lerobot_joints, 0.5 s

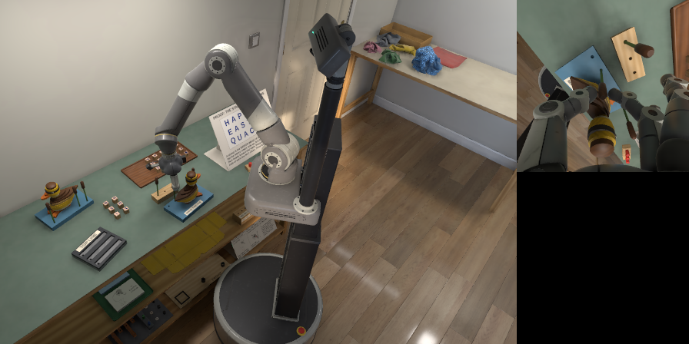R joints 19 36 17 120 -38 35 73, 503 -57 955, -4 -7 -100, 47 -88 5, 18, tips 0 -22 175, 30 98 175, 0 19 178, -30 95 176. Torso joints 887. Base. Camera 59 1168 2202, 5 -74 -67, -99 -14 8
{"j1.pos": 19.2, "j2.pos": 35.6, "j3.pos": 16.6, "j4.pos": 120.3, "j5.pos": -37.6, "j6.pos": 34.9, "j7.pos": 73.3, "grip.pos": 12, "thumb_x.pos": 0.0, "thumb_y.pos": -21.8, "thumb_z.pos": 175.5, "index_x.pos": 30.3, "index_y.pos": 98.4, "index_z.pos": 174.5, "middle_x.pos": 0.0, "middle_y.pos": 19.3, "middle_z.pos": 177.5, "ring_x.pos": -30.3, "ring_y.pos": 94.8, "ring_z.pos": 175.8, "t1.pos": 886.9, "forward.pos": 0.0, "left.pos": 0.0, "turn_left.pos": 0.0}

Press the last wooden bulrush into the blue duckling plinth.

{"j1.pos": 19.2, "j2.pos": 35.3, "j3.pos": 16.7, "j4.pos": 120.5, "j5.pos": -37.4, "j6.pos": 35.0, "j7.pos": 73.2, "grip.pos": 18, "thumb_x.pos": 0.0, "thumb_y.pos": -26.8, "thumb_z.pos": 175.4, "index_x.pos": 30.3, "index_y.pos": 124.2, "index_z.pos": 156.7, "middle_x.pos": 0.0, "middle_y.pos": 24.2, "middle_z.pos": 177.5, "ring_x.pos": -30.3, "ring_y.pos": 124.8, "ring_z.pos": 156.5, "t1.pos": 886.9, "forward.pos": 0.0, "left.pos": 0.0, "turn_left.pos": 0.0}
